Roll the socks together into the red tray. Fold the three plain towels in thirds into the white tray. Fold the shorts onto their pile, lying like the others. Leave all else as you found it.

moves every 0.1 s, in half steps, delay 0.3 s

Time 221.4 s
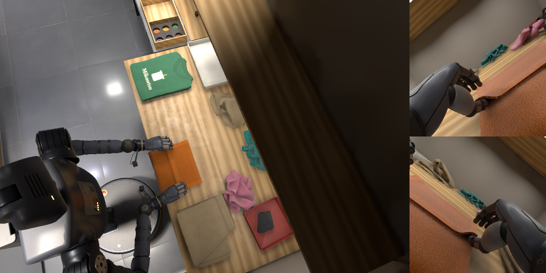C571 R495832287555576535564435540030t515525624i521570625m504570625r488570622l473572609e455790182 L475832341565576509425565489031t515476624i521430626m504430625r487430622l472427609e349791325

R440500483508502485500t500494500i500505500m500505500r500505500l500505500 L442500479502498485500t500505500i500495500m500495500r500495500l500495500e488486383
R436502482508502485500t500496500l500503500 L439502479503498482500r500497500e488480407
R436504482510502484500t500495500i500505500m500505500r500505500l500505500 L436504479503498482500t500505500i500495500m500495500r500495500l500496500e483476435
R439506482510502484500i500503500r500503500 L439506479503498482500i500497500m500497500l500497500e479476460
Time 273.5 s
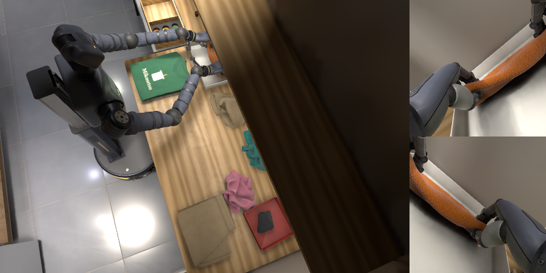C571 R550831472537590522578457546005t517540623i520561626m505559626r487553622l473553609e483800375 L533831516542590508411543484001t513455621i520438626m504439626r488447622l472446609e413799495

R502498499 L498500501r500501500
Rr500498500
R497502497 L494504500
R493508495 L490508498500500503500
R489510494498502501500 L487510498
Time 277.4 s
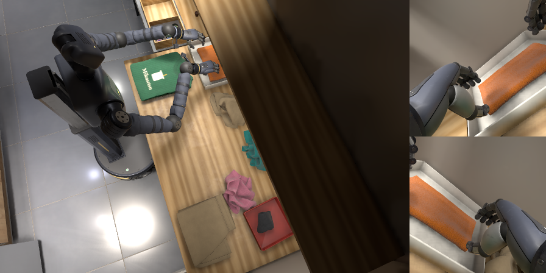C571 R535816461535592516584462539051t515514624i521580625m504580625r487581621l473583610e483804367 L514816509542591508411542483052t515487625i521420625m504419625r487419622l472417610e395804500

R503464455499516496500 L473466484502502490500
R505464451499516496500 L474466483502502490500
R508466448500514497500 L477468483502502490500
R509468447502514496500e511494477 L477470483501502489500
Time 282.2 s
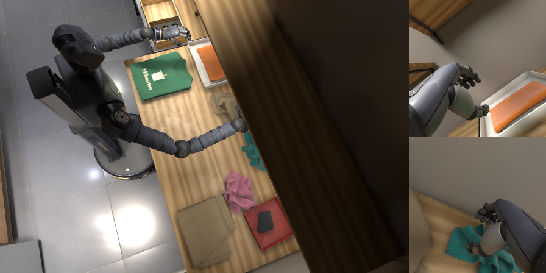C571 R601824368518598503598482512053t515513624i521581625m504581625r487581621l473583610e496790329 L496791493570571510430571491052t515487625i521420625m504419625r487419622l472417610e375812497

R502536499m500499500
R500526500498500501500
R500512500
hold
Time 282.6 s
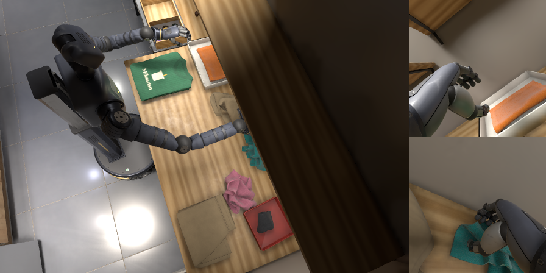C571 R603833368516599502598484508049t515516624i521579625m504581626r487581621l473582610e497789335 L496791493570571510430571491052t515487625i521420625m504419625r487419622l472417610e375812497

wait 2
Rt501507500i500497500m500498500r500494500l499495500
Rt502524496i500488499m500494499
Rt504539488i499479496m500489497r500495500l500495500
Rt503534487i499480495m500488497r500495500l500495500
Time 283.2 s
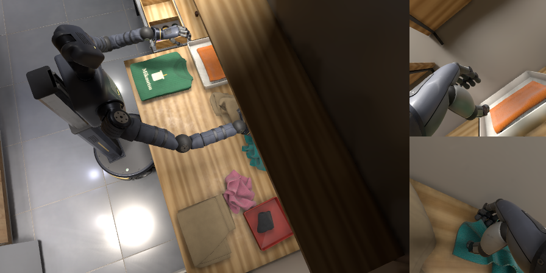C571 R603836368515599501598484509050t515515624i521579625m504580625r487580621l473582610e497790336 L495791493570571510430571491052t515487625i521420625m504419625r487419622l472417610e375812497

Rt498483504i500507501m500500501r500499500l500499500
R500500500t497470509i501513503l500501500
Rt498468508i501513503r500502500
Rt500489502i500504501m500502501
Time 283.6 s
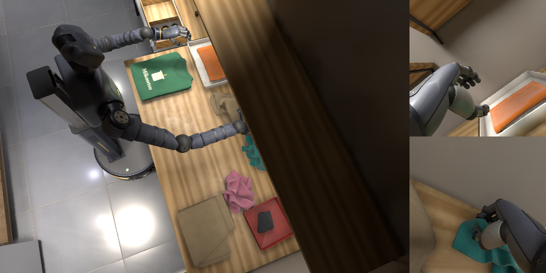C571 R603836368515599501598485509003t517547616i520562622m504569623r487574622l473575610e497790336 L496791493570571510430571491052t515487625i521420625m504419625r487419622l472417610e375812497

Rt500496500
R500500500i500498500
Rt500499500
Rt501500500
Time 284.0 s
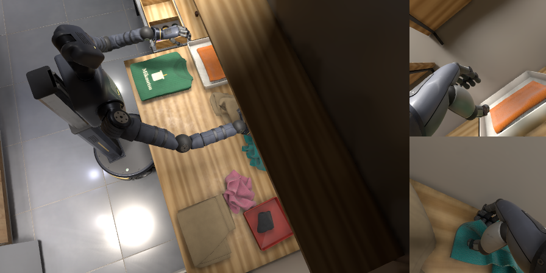C571 R603836368516599501598484509041t515518625i521575626m504573625r487574622l473576610e497789336 L495791493570571510430571491052t515487625i521420625m504419625r487419622l472417610e375812497

hold
Rt500501500i500498500m500499500r500499500
Rt500502500r500493500l500494500
Rt501520496i500490498m500495499
Rt503535489i499482495m500491497l500494500
Rt504540483i499478493m500488496r500496500l500496500
R500500500t504527487i499483494m500489497r500495500l500495500
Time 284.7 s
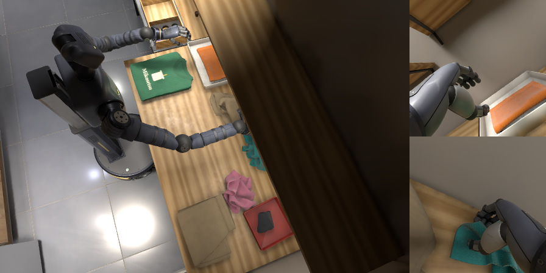C571 R603835368515599501598485509037t515520625i521571626m504573625r487570622l473573610e497789336 L495791493570571510430571491052t515487625i521420625m504419625r487419622l472417610e375812497

R500502500t502514494i500489497m500493499r500494500l500494500
Rt502514494i500486496m500495500r500495500l500495500
Rt502511496i500488497r500495500l500495500
R502500499t501509497r500496500l500496500
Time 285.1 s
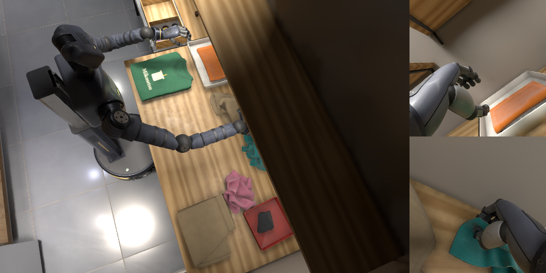C571 R603836368516599501598484508000t516546618i520560623m504561622r487564622l473567610e497789336 L495791493570571510430571491052t515487625i521420625m504419625r487419622l472417610e375812497

Rt501508497i499489497m500496500r500496500l500496500
Rt500503499i499491498r500497500
Rt500500501i500494498m500498500l500498500
Rt501508498i500489497m500495499r500498500l500498500
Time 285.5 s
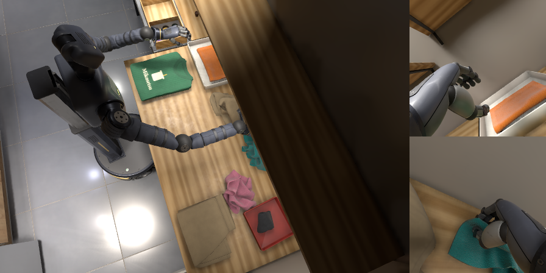C571 R604836368515599501598485508000t517545619i521560624m504560623r487558622l473560610e497789336 L495791493570571510430571491052t515487625i521420625m504419625r487419622l472417610e375812497

R500500500
R500502500t502520490i499483493m501492497r500498500l500498500
Rt503527485i498479491m501489496r500498500l500498500
Rt504529483i498478490m501489495
R500500500i500477490r500498500l500498499
Rt505529482i501476489m501489495
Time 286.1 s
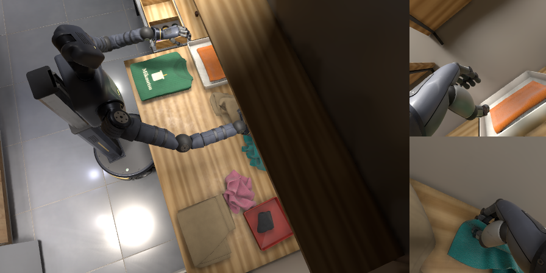C571 R604836368515599501598484508000t517544621i522558625m504558625r487555622l473557610e497789336 L495791493570571510430571491052t515487625i521420625m504419625r487419622l472417610e375812497

Rt504529482m500488495r500498500l500498500
Rt504530482i499476489
R500500500
Ri499475489
Ri498475489m502488495r500499500l500499500
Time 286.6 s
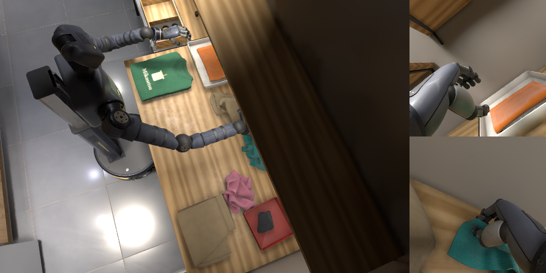C571 R604836368516599501598484509000t516545621i521558625m504557625r487552622l473554609e497789336 L495791493570571510430571491052t515487625i521420625m504419625r487419622l472417610e375812497

R500492497502500499500
R500480494500500497500t505531481i499475488m502488494r500498500 L497500500
R501462489500498494500l500499500 L495500497
R500442484502496493500i497475488 L492500497
R497426479501496492500 L492500497
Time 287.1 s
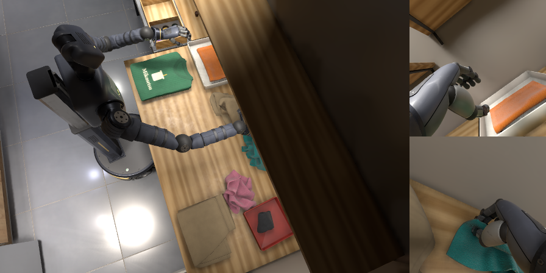C571 R604835368516599502598484509000t517545621i522557626m504557626r487551622l473553609e497789336 L496791493570571510430571491052t515487625i521420625m504419625r487419622l472417610e375812497

R493418480501496489500 L492498497
R490414485502494487500 L492498497
R485412489502492487500 L493500498
R479412492502492487500 L493500498
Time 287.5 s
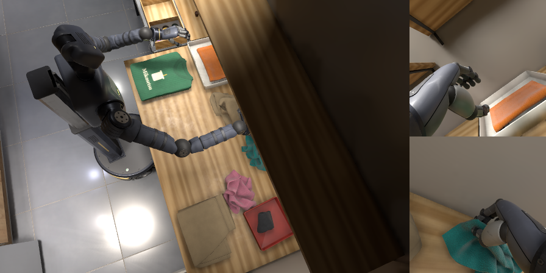C571 R604822364522598502597478511000t517545621i522557626m505557626r487550622l473552609e496789330 L494791492570571510430571491052t515487625i521420625m504419625r487419622l472417610e373812497

R476410491502492485500 L493500498
R472408490504492483500 L495500497
R467410489504492483500 L496500498
R464414489504492483500e485486452 L496500498
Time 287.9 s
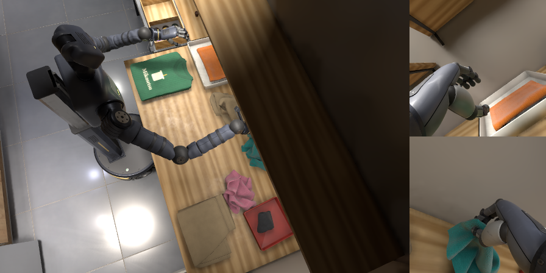C571 R601803362532595505593468515000t518545621i522557626m505557626r487550622l473552609e495788320 L492791492570571510430571491052t515487625i521420625m504419625r487419622l472417610e372812496

R462422490502492485500e485482452 L493500498
R460428490502492485500
R457436490504490486500 L496498498500502500500
R447442494504488489500 L495500497
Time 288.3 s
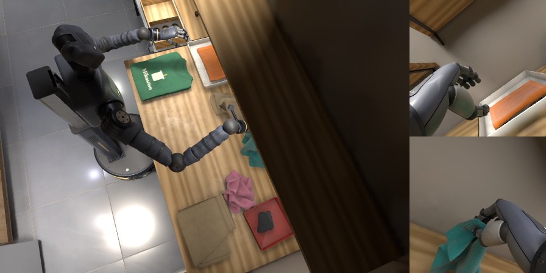C571 R594784360543590510587456520000t518546621i522557626m505557626r487550622l473552609e492786311 L492791491570571510430571491052t515487625i521420625m504419625r487419622l472417610e371812496

R436446500503486492500 L495502497500502500500
R424448508503486492500 L494502500500502500500
R415450516502486493500 L494502500500504500500
R412456524503486495500 L494504500500504500500
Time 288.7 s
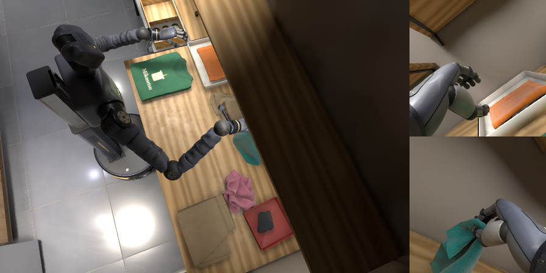C571 R584770358551585516581447525000t518546621i522557626m505557625r487550622l473552609e487783300 L490791491570571509430571491052t515487625i521420625m504419625r487419622l472417610e370812497

R413462528505486493500 L494504500500504500500
R419470531503486495500 L494504500
R424476535502486493500 L495502497500502500500
R431482539502488496500 L495502497500504500500
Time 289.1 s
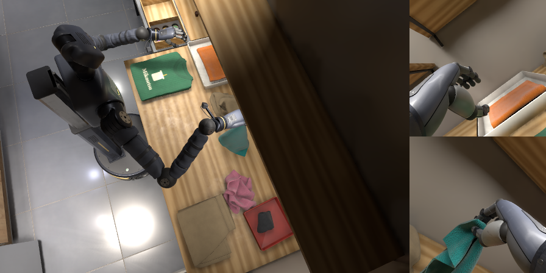C571 R565760362553581523575442532000t518546621i522557626m505556625r487550622l473552609e481780291 L489792490570571507430571493052t515487625i521420625m504419625r487419622l472417610e368811498

R436486545502488499500 L493502498
R438488551500488500500 L493504498500502500500
R438488557500488500500 L492504497
R438490562500490500500 L489502496500502500500
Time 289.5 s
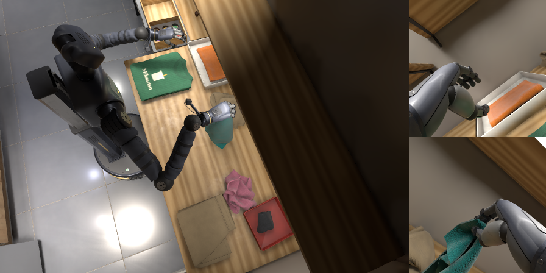C571 R549755370554579529569438538000t518546621i523557626m505556625r487550622l473552609e478779288 L488792490570571506429571495052t515487625i521420625m504419625r487419622l472417610e366809499

R440492568500490500500 L489502496
R444492570500490500500 L489502496500502500500
R449494569501490502500 L490502495
R459496560501490502500 L492502497500502500500
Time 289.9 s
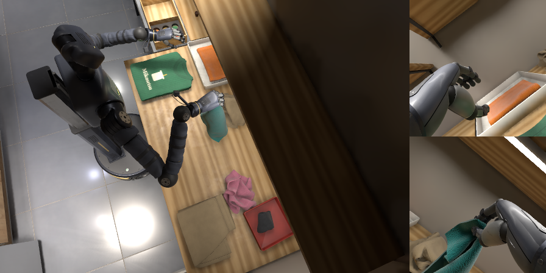C571 R536753383552579533566438543000t518546621i523557626m505556625r487550622l473552609e482780292 L486793489571571505429571496052t515487625i521420625m504419625r487419622l472417610e364809499

R472498543500492500500 L493502498
R483500526
R494500511
R498500501
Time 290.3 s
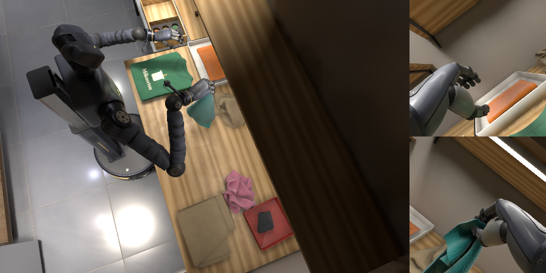C571 R526752397549579537563438547000t518546621i523557626m505556625r487550622l473552609e490781304 L484793488571571504429571497052t515487625i521420625m504419625r487419622l472417610e361808499

hold
hold
R500498500
R500492500e501492502 L500492500e500490503
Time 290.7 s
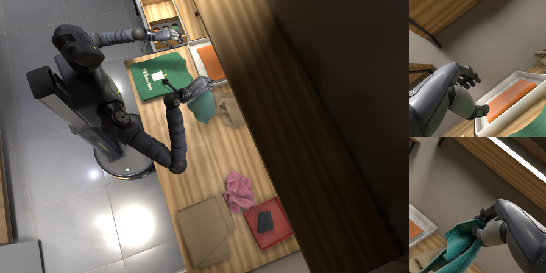C571 R524752399549579538562438548000t518546621i523557626m505556625r487550622l473552609e492782308 L484793488571571504429571497052t515487625i521420625m504419625r487419622l472417610e360808499

R500480500e501480502 L500478500e500476503
R500464500e501464502 L500464500e500464500
R499452498e503454503 L499454498e501458502
R497446500e507452505 L499446498e504456505
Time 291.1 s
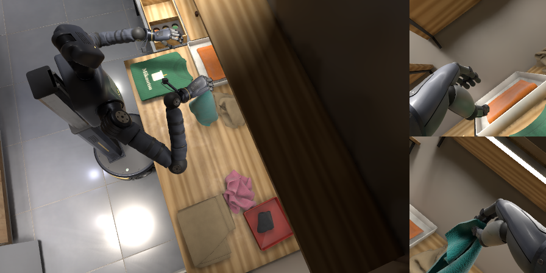C571 R524751399549579538562438548000t518546621i523557626m505556625r487550622l473552609e492781308 L484792488571571504429571497052t515487625i521420625m504419625r487419622l472417610e361807500

R500452500e504456505 L500452500e503458503
R501460502e501458502 L500458503e500460500
R500462500e500460500 L500462500e499460498
R499460498e499460498 L499462498e499460498
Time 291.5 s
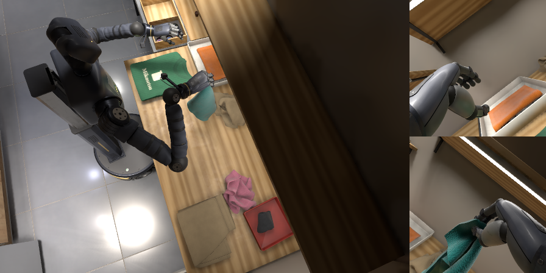C571 R524740399549579538562438548000t518546621i523557626m505556625r487550622l473552609e493773308 L484782488571571504430571497052t515487625i521420625m504419625r487419622l472417610e361799500

R499460498e499460498 L499462498e499460498
R500460500e500460500 L500460500e500460500
R500462500e500460500 L500460500e500460500
R500460500e500460500 L500460500e500460500
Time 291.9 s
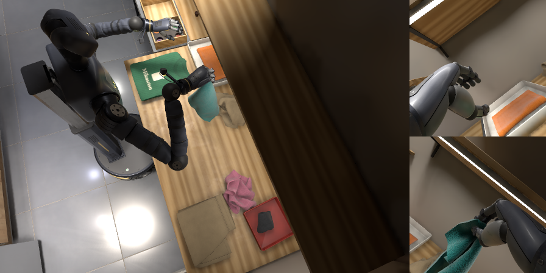C571 R524732399549579538562438548000t518546621i523557626m505556625r487550622l473552609e493764309 L484773488571571504429571497052t515487625i521420625m504419625r487419622l472417610e361790500

R500462500e499462498 L500464500e499460498
R500472500e493466495 L500472500e495464494
R500488500e493482495 Le495478494
L500496500
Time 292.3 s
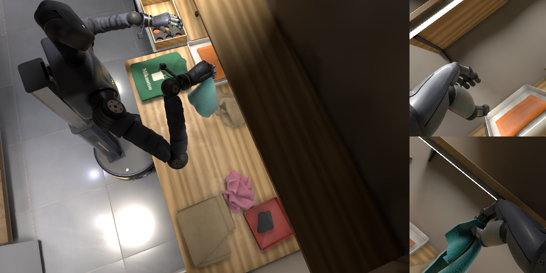C571 R524723399549579538562438548000t518546621i523557626m505556625r487550622l473552609e493755309 L484765488571571504429571497052t515487625i521420625m504419625r487419622l472417610e361781500

L500500500
R500498500
hold
hold
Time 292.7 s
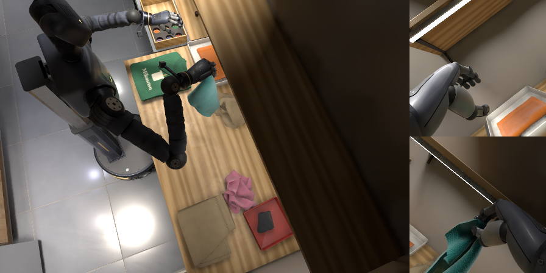C571 R524721399549579538562438548000t518546621i523557626m505556625r487550622l473552609e492751308 L484762488571571504429571497052t515487625i521420625m504419625r487419622l472417610e360776499

hold
hold
hold
hold
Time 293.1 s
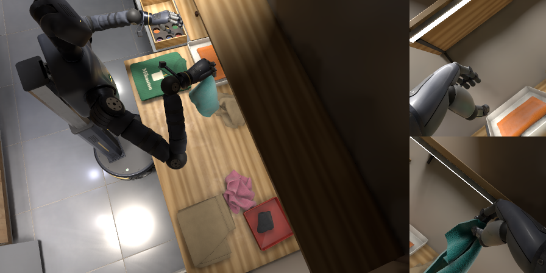C571 R524721399549579538562438548000t518546621i523557626m505556625r487550622l473552609e492751308 L484762488571571504429571497052t515487625i521420625m504419625r487419622l472417610e360776500

hold
hold
hold
hold
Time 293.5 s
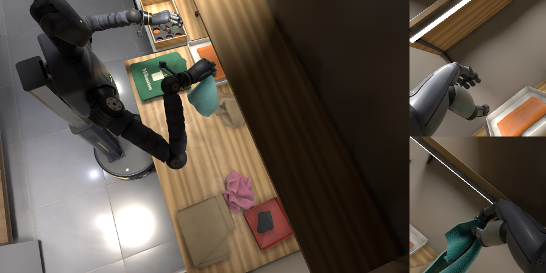C571 R524721399549579538562438548000t518546621i523557626m505556625r487550622l473552609e492751308 L484762488571571504429571497052t515487625i521420625m504419625r487419622l472417610e360776500

hold
hold
hold
hold
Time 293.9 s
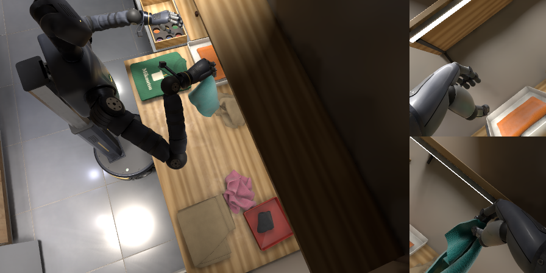C571 R524721399549579538562438548000t518546621i523557626m505556625r487550622l473552609e492751308 L484762488571571504429571497052t515487625i521420625m504419625r487419622l472417610e360776500

hold
hold
hold
hold
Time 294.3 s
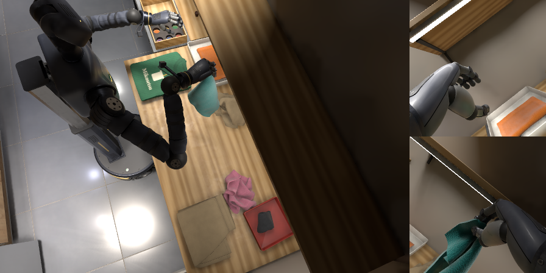C571 R524721399549579538562438548000t518546621i523557626m505556625r487550622l473552609e492751308 L484762488571571504429571497052t515487625i521420625m504419625r487419622l472417610e360776500

hold
hold
hold
hold
